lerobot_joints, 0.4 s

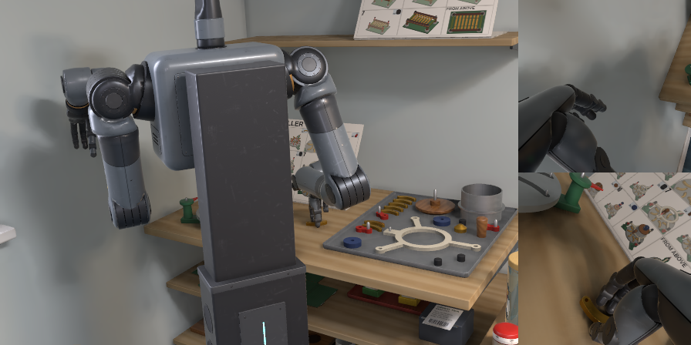R joints -25 12 1 107 3 -46 19, 397 -393 816, 1 1 -100, 95 -32 1, 22, tips 17 28 123, 25 66 125, 6 66 125, -13 40 66. L joints 8 -2 1 144 -3 -114 -1, 433 260 1146, 0 0 -100, -100 0 0, 96, tips 17 13 122, 29 -106 123, 6 -107 125, -18 -107 121. Torso joints 796. Base. Camera -1263 365 1530, 91 -31 -29, -35 -94 -7
{"right_j1.pos": -25.4, "right_j2.pos": 12.0, "right_j3.pos": 1.5, "right_j4.pos": 106.6, "right_j5.pos": 2.8, "right_j6.pos": -46.2, "right_j7.pos": 18.5, "right_grip.pos": 23, "right_thumb_x.pos": 16.5, "right_thumb_y.pos": 27.9, "right_thumb_z.pos": 123.4, "right_index_x.pos": 25.2, "right_index_y.pos": 66.1, "right_index_z.pos": 124.8, "right_middle_x.pos": 5.6, "right_middle_y.pos": 66.2, "right_middle_z.pos": 124.8, "right_ring_x.pos": -13.1, "right_ring_y.pos": 39.9, "right_ring_z.pos": 66.5, "left_j1.pos": 7.9, "left_j2.pos": -2.3, "left_j3.pos": 0.7, "left_j4.pos": 143.7, "left_j5.pos": -3.2, "left_j6.pos": -114.3, "left_j7.pos": -1.1, "left_grip.pos": 100, "left_thumb_x.pos": 16.9, "left_thumb_y.pos": 12.7, "left_thumb_z.pos": 122.0, "left_index_x.pos": 29.1, "left_index_y.pos": -106.0, "left_index_z.pos": 123.5, "left_middle_x.pos": 5.6, "left_middle_y.pos": -106.9, "left_middle_z.pos": 124.6, "left_ring_x.pos": -18.0, "left_ring_y.pos": -107.0, "left_ring_z.pos": 121.0, "t1.pos": 795.6, "forward.pos": 0.0, "left.pos": 0.0, "turn_left.pos": 0.0}

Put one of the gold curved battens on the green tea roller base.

{"right_j1.pos": -25.6, "right_j2.pos": 11.8, "right_j3.pos": 1.4, "right_j4.pos": 106.5, "right_j5.pos": 2.6, "right_j6.pos": -45.7, "right_j7.pos": 18.5, "right_grip.pos": 12, "right_thumb_x.pos": 16.6, "right_thumb_y.pos": 32.2, "right_thumb_z.pos": 123.3, "right_index_x.pos": 24.1, "right_index_y.pos": 58.9, "right_index_z.pos": 124.9, "right_middle_x.pos": 5.6, "right_middle_y.pos": 59.2, "right_middle_z.pos": 124.8, "right_ring_x.pos": -13.2, "right_ring_y.pos": 40.0, "right_ring_z.pos": 66.3, "left_j1.pos": 8.1, "left_j2.pos": -2.3, "left_j3.pos": 0.6, "left_j4.pos": 143.5, "left_j5.pos": -3.3, "left_j6.pos": -114.3, "left_j7.pos": -1.0, "left_grip.pos": 100, "left_thumb_x.pos": 16.9, "left_thumb_y.pos": 12.7, "left_thumb_z.pos": 122.0, "left_index_x.pos": 29.1, "left_index_y.pos": -106.0, "left_index_z.pos": 123.5, "left_middle_x.pos": 5.6, "left_middle_y.pos": -106.9, "left_middle_z.pos": 124.6, "left_ring_x.pos": -18.0, "left_ring_y.pos": -107.0, "left_ring_z.pos": 121.0, "t1.pos": 795.3, "forward.pos": 0.0, "left.pos": 0.0, "turn_left.pos": 0.0}
